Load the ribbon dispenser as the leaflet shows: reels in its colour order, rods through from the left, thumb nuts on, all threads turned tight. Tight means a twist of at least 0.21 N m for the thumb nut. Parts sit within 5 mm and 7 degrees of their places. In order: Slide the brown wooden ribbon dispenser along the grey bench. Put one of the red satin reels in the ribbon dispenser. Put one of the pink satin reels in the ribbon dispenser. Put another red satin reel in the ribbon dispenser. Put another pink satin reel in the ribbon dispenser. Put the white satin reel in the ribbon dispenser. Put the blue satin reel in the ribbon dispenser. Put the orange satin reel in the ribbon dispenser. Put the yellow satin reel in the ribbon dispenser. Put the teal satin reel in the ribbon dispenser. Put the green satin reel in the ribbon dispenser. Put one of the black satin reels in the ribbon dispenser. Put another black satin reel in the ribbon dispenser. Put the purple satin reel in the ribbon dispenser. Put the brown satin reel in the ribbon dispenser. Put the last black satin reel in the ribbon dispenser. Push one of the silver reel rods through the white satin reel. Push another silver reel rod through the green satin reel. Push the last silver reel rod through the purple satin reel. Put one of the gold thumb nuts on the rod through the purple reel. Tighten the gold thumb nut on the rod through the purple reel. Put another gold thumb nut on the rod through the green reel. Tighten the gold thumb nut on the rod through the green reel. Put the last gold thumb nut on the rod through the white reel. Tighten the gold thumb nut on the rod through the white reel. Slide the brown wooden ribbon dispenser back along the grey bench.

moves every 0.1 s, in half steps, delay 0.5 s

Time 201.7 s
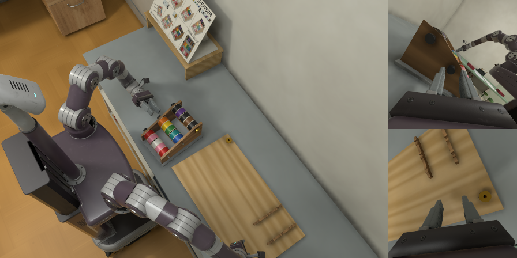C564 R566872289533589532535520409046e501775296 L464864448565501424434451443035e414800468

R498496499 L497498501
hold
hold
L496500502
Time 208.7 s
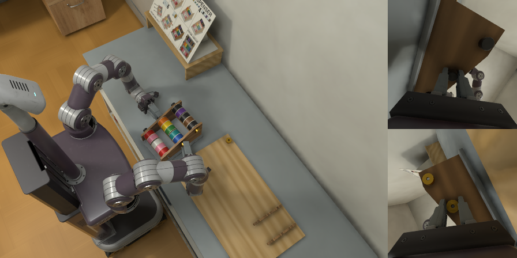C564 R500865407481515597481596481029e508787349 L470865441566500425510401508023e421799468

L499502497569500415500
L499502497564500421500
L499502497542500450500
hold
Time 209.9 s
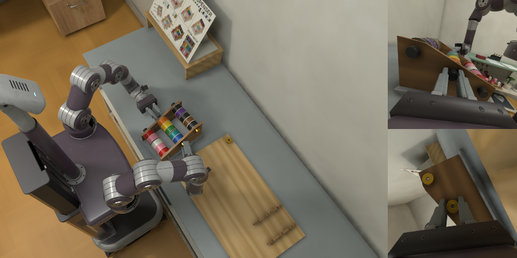C564 R500865407481515597481596481029e508787349 L470865441566500424425494435023e418802463

R497498498499472513500
R497498498500466516500
R494498499501462519500
R493498500501460522500
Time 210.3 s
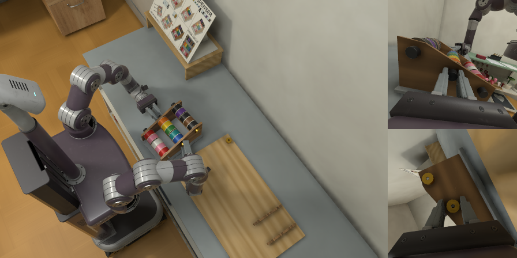C564 R500865407481515597481596481038e508787349 L470865441566500424425494435023e418801463

R493498500502464520500
R494498499503470518500
R494498499517478494500 L499502497487500518510
R497498501542488455500 L499500497460502549509
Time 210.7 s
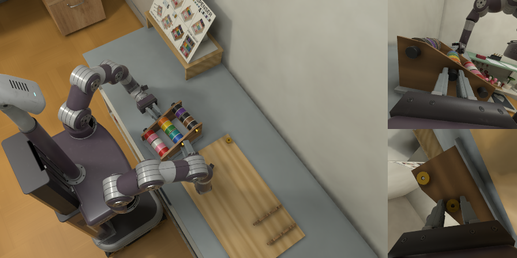C564 R499865407459512591475594477038e510790350 L470865441566500424425494435023e418801463

R498498499561494426500 L498496499440500572500
R498498499568496414500 L498496499434500582500
R498498499569498415500 L498498499433500584500
R500498500568496417500e500502500 L498500499433500584500e503498506
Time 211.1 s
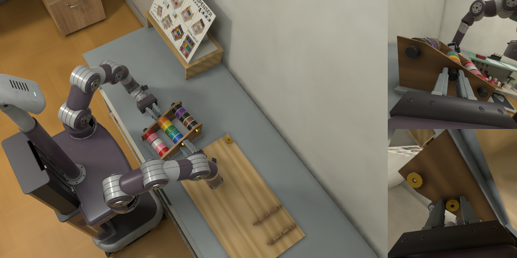C564 R498865407437503578470591472038e512797354 L470865441566500424425493435025e418801463

R500498500568496417500 L498500499433500584500
R498498499569496415500 L498498499434500582500
R498498499568496417500 L498498499433500581500
R498498499568496417500 L498498499433500581500
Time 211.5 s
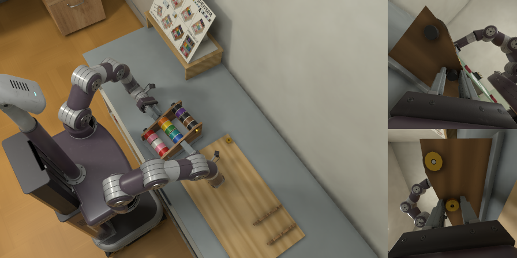C564 R498865407435502576521597515038e511800355 L470865441565500424444433452032e420800465

R498498499539498453462 L498498499461500547468
R498500499486502517500 L498498499514500483500
R502500501447504564500e500500500 L498500499554500434500e502498501
R502500501432504583500 L498500499567500419500
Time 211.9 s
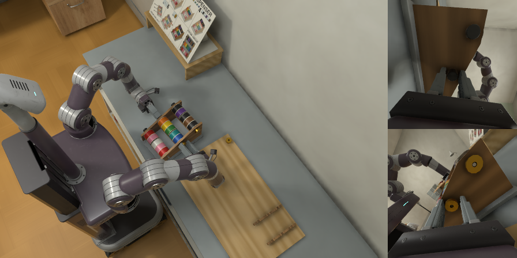C564 R498865408435502576567550555038e511800354 L470865441565501424497400496032e421800467

R502500501430506586500 L498500499569500415500
R502500501429506584500 L498498499567500416500
R502498501428506585500 L498498499567500416500
R500500500428506585500 L498498499567500416500
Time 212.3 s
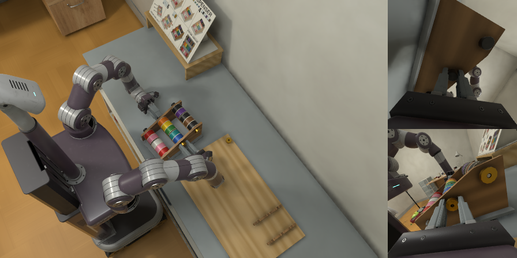C564 R497864407435502576572533561029e510800354 L470865441565500424510401509023e421800468

R500500500429506584500 L498498499567500416500
R500500500429504584500 L498498499568500417500
R500498500443504567500 L498498499553502436500
R500498500471502534500 L498500499526502467500
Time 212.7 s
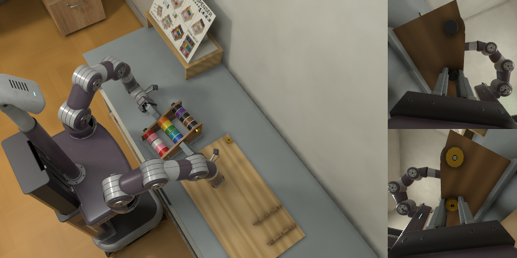C564 R497864407435501576534590527029e511800355 L470865441565501424455420460023e421800467

hold
L498498499501500498500
hold
hold
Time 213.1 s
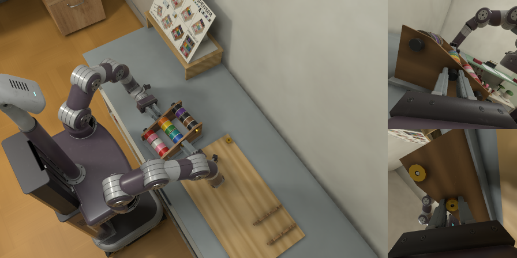C564 R497865407435501576476594478029e512800355 L470865441566501425426484435023e419800464

R500498500527500465510 L498498499474500533510
R500498500556498431509 L498498499445500568509
R500498500568496417500 L498498499433500581500
R498500499568496417500 L498500499432500583500
R498500499568496417500 L498500499433500584500
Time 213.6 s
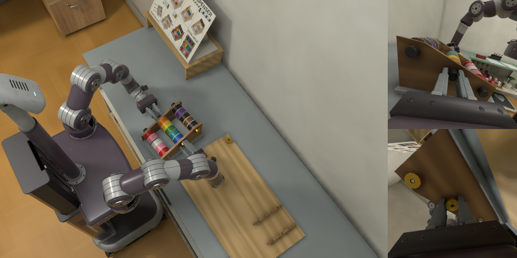C564 R497865408435502576468590471029e512799355 L470865441565500424425495435023e419801464

R499498497569496415500 L498498499434500582500
R499498497569496415500 L498498499434500582500
R498498499569496415500 L500498500433500581500
R498498499568496417500 L500498500432500583500
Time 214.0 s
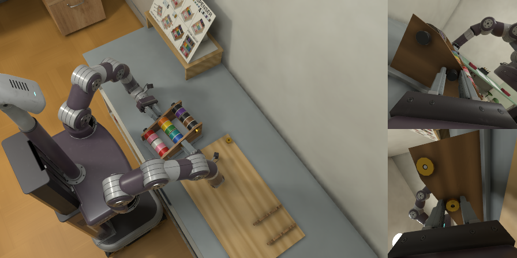C564 R498864408435502576506600502038e511800355 L470865441565500424436448444032e420800466

R498498499560496428462 L499498497442500573468
R498498499513500485500 L499498497488500516500
R498498499462502545500 L498498499538500455500
R502500501435504578500 L498500499563500423500
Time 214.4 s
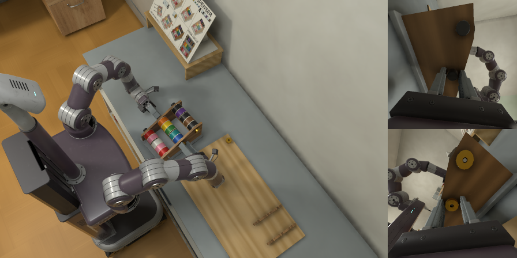C564 R498865408435502576558566548038e510800354 L470865441565501424482403484032e421799468

R502500501431506585500 L498498499568500414500
R502500501431506585500 L498498499568500414500
R502500501429506584500 L498500499567500416500
R500500500429504584500 L498500499566500418500
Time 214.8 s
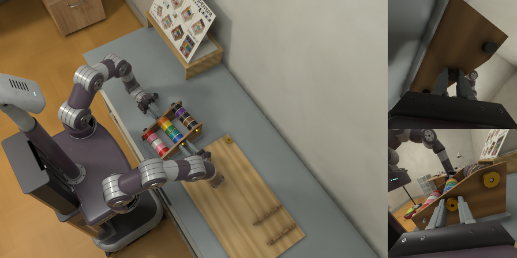C564 R497864407435502576575518564029e508801354 L470865441565501424522404518023e422799470

R499498502428506585500 L498500499568500417500
R499498502429506584500 L498500499568502417500
R500498500439504574510 L498500499560502428510
R500500500486500517500 L499500497513500485509
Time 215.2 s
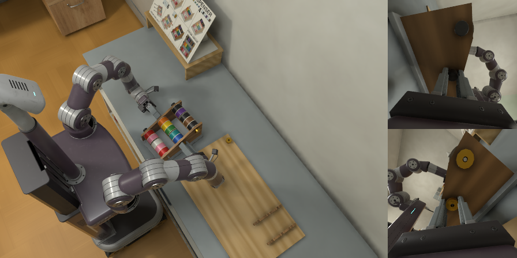C564 R497864407435501576546580538029e510801354 L470865441565501424467410471023e421800467

R500500500538498455500 L498498499462500545500
R498498499564496421500 L498498499437500577500
R498498499569496415500 L498498499433500584500
R498498499568496417500 L498498499434500582500
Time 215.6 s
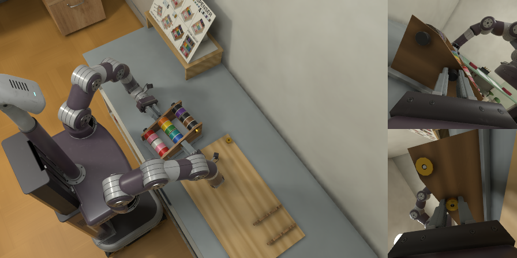C564 R497864408435502576490599489029e511799355 L470865441565500424429467438023e420801465

R498498499568496417500 L498498499433500581500
R498498499569496415500 L498498499432500583500
R498498499569496415500 L498498499433500584500
R498498499568496417500 L498498499434500582500
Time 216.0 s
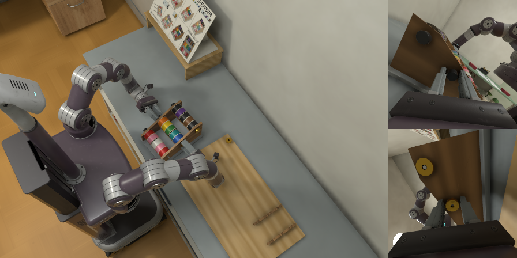C564 R498865408435502576506600502039e511800355 L470865441565500424436448444032e420800466

R498498499560498428461 L498498499443500571468
R498498499514500483500 L498498499487500515500
R498498499462502545500 L499498497538500455500
R502498501436504579500 L501498498563500423500
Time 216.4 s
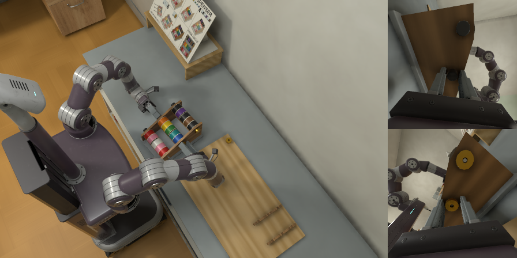C564 R497865408435502576558566548039e509800354 L470865441565500424482403484032e421800468

R502498501431506585500 L501500498568500417500
R502498501430506586500 L498498499567500416500
R502500501428506585500 L498498499567500416500
R502500501428506585500 L498498499568500417500
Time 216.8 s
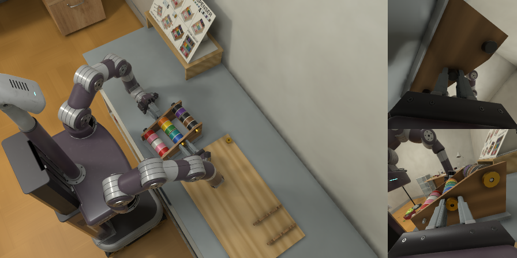C564 R497865408435502576575518563028e508801354 L470865441565500424522404519023e422799470

R502500501429506584500 L498498499567500416500
R502498501429506584500 L498498499567502416500
R501498503432506578500 L498498499563502423500
R502500501455504550500 L498498499541502449500
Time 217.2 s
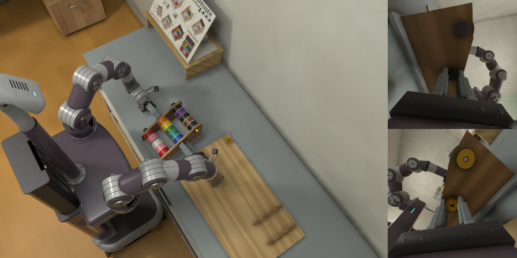C564 R497864407434501576546580538027e509801354 L470865441565500424467410471023e421800468

R502500501482502520500
L498498499502502497500
hold
hold
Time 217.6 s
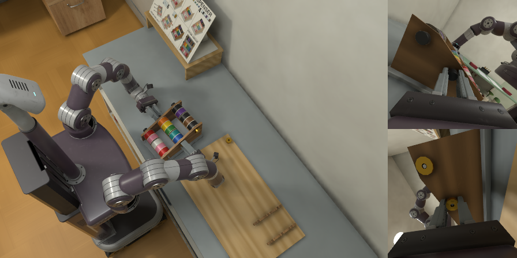C564 R497864408435501576490599490027e511800355 L470865441566501424429467438023e420800465

hold
hold
L499498497
hold
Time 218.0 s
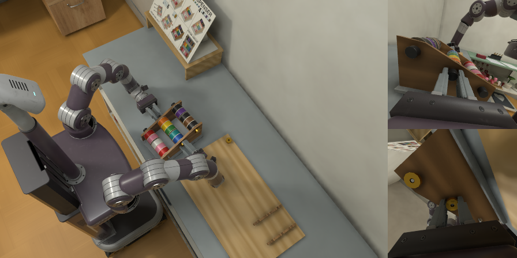C564 R497864408435501576468590471027e511800355 L470865441565501424425495435023e419801464

hold
R500498500526500467511 L499498497472500532510
R500498500555500432500 L499498497445500568509
R500498500567498416500 L499498497433502581500
R498498499567496416500 L498498499433500581500
R498498499568496417500 L497498498434500582500
R498498499569496415500 L498498499433500584500
R498500499569496415500 L498498499432500583500
R498498499569496415500 L498498499432500583500
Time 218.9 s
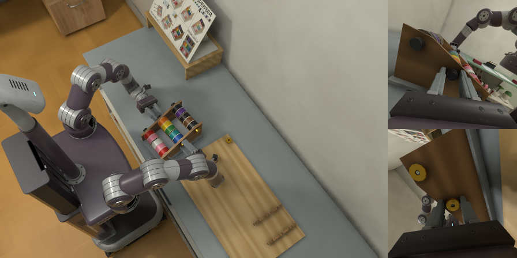C564 R497864408435501576490599490038e511800355 L470865441566501425429465438032e420800465

R498498499568496417500 L498498499434500582500
R499498497560498428462 L498498499442500573468
R499498497513500485500 L499498497487500515500
R498498499462502545500 L499498497538500455500
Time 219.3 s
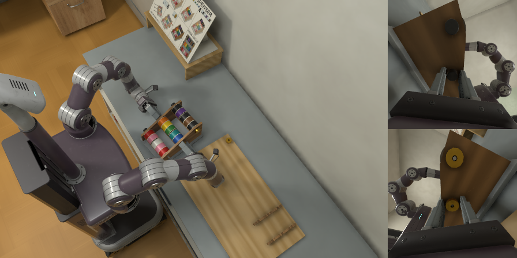C564 R497864408435502576547580538038e509800354 L470865441565501424468410472032e421799468

R499500502437504577500 L498498499563500423500
R499498502431504585500 L498498499568500417500
R500498500431504585500 L498498499568500414500
R498498499431504585500 L499500497567500416500
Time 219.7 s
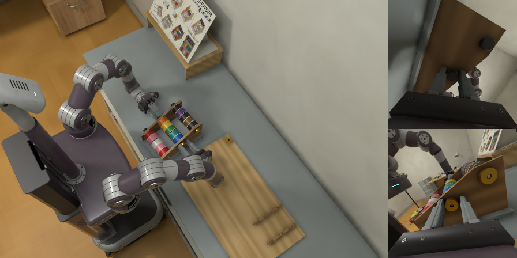C564 R497864408435502576575517563037e507801354 L470865441565500424523405519023e422799470

R498498499431506585500 L499498497568500417500
R498500499432506583500 L498498499568500417500
R499500502430506582500 L498498499567500419500
R499498502439504571511 L498498499557500429510
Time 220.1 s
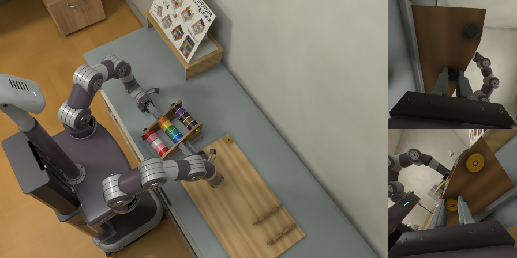C564 R497864408435502576557567547028e509801354 L470865441565501424481403483023e421799468

R498498499485502514500 L498498499513502482509
R498498499536500454500 L500498500463502544500
R500500500563498423500 L498498499437500577500
R500500500569496415500 L499498497433500584500
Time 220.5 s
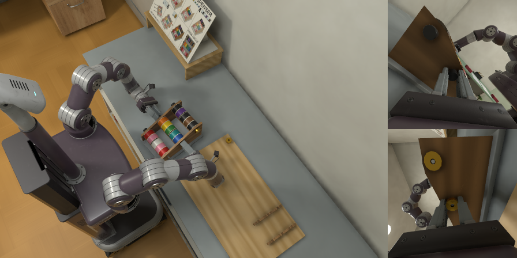C564 R497864408435501576504600502027e510800355 L470865441565501424435450443023e420800466

R498498499569496415500 L498498499433500584500
R497498498569496415500 L498498499433500584500
R498498499569496415500 L498498499432500583500
R498498499568496414500 L499498497433500581500
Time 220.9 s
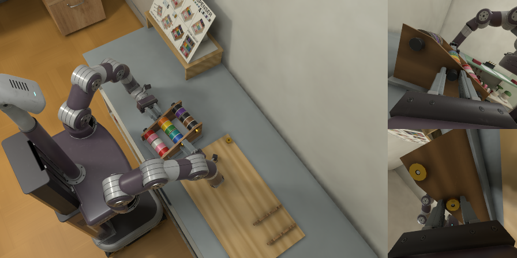C564 R497864408435502576490599489038e510800355 L470865441565500424429466439032e420801465

R498498499567496416500 L499500497434500582500
R498498499560496428462 L498498499443500571468
R498498499513498485500 L498498499488500516500
R498498499462502545500 L498498499538500455500
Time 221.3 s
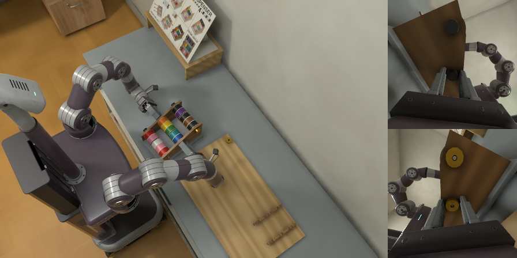C564 R497865408435502576547580538038e509801354 L470865441565501424468409472032e421799468

R500498500436504579500 L498500499563500423500
R500498500431504585500 L498498499568500417500
R500498500431506585500 L498498499568500417500
R500500500432506583500 L498498499567500416500
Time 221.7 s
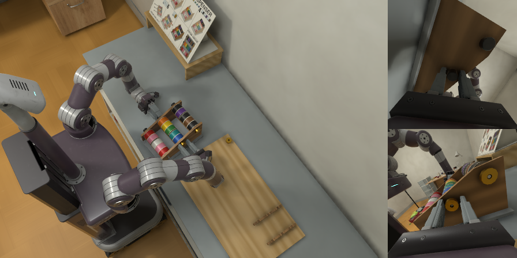C564 R497864408435502576575516564029e507801354 L470865441565500424523405519023e423799470

R500498500430506582500 L498498499567500416500
R500498500430506582500 L497498501567500416500
R498500499430506582500 L497498501567500416500
R498500499435506578500 L497498501563502423500
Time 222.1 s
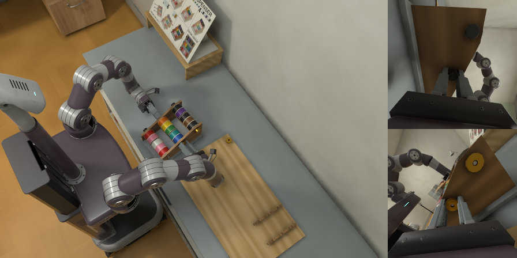C564 R497864408434502575556567548027e508801354 L470865441565501424481403483023e422799468

R500498500458504550500 L497498501541502449500
hold
hold
hold
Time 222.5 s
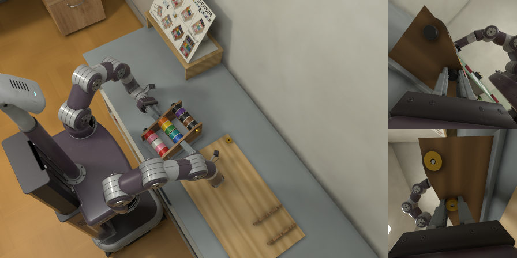C564 R497864408435501576504600502027e510800355 L470865441566500424435449443023e420800466

R500500500527498465511 L496498500471500534510
R500500500555498432500 L496498500445500568509
R498498499567498416500 L498498499434500582500
R498498499569496415500 L499498497432502583500
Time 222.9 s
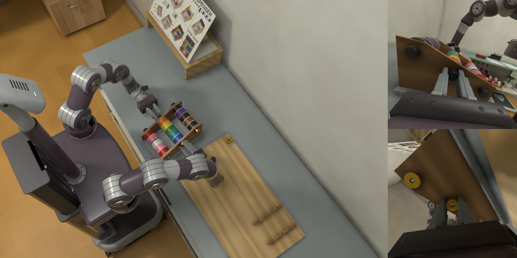C564 R497864408435502576468590471027e511800355 L470865441565500424424495435023e419801464

R498498499568496417500 L499498497432500583500
R498498499568496417500 L498498499433500584500
R498498499569496415500 L498498499434500582500
R498498499569496415500 L498498499433500581500
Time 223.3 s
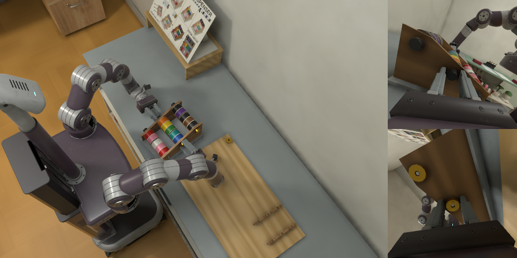C564 R497865408435502576490599489038e510800355 L470865441566500425429466438032e420800465

R498498499568496417500 L498498499433500581500
R498498499558498427462 L498498499442500573468
R498500499512500484500 L498498499488500516500
R498498499462502545500 L498498499538500455500
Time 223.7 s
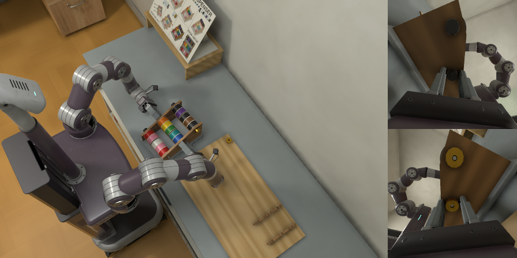C564 R497864408435502576547580538038e508801354 L470865441565500424468409472032e421799468

R500498500436504579500 L500498500564500421500
R500498500431504585500 L498500499568500417500
R500498500431506585500 L498498499568500417500
R500498500431506585500 L498498499567500416500
